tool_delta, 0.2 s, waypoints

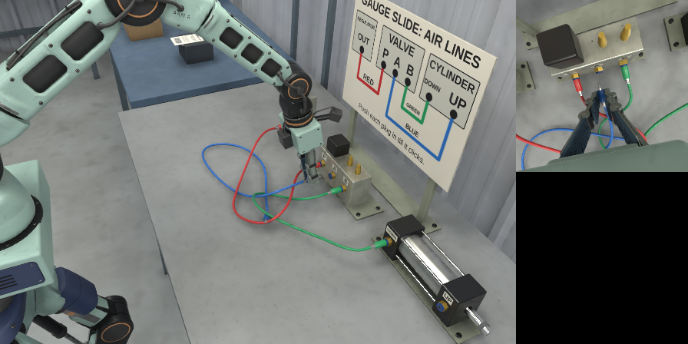R 126 695 823, 22 97 10, 38 1 -92, 13. Base. Camera 760, 0 64 77, 100 0 0

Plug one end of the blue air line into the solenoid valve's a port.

R506507501500500500487 B500500500
